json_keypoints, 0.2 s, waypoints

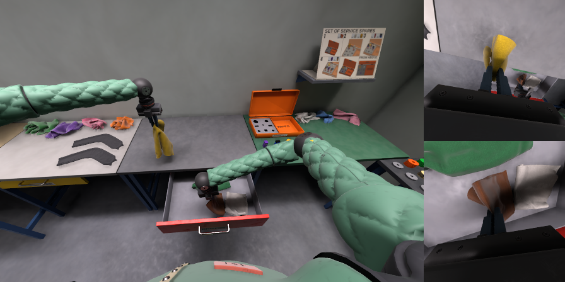R 514 -38 737, 0 -20 -98, -2 -98 20, 4. L 799 256 1092, 0 0 -100, -2 -100 0, 11. Base. Head -5 44. Camera 147 -5 1579, 71 -6 -70, -9 -100 0
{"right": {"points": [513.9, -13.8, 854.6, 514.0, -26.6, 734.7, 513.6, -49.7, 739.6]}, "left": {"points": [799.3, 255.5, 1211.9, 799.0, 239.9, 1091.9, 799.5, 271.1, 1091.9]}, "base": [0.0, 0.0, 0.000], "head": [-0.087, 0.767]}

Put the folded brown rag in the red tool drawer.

{"right": {"points": [513.9, -1.3, 844.5, 513.6, -16.4, 724.8, 513.1, -41.3, 730.7]}, "left": {"points": [799.2, 255.5, 1212.0, 799.0, 242.2, 1092.0, 799.4, 269.0, 1092.0]}, "head": [-0.090, 0.769]}
